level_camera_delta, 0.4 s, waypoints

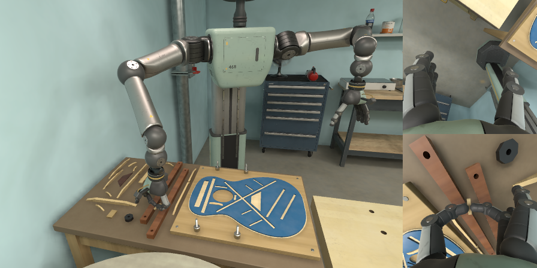R -194 629 724, -11 99 6, -83 -13 55, 1, tips 0 -11 129, 23 82 143, 0 8 131, -23 83 142. L 643 394 982, 1 100 1, -98 1 -17, 126, tips 0 76 145, 23 -74 147, 0 -74 147, -23 -74 147. Base. Camera 670, -1 41 91, 100 3 0

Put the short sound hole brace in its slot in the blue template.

R642500525500484500499t500504498i500500500m500495497r500500500 L501500500500500500500 B500500500
